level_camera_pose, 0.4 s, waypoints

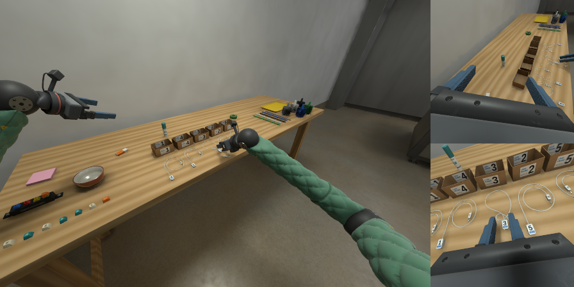R 34 422 642, -48 58 66, 80 0 59, 27. L -443 191 547, 37 42 83, 82 27 -50, 110. Camera 470, 0 54 84, 100 0 0
R508605411452558566580500559027 L389548387537542583582527450110

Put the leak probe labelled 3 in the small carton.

R508613412451558565580500560027
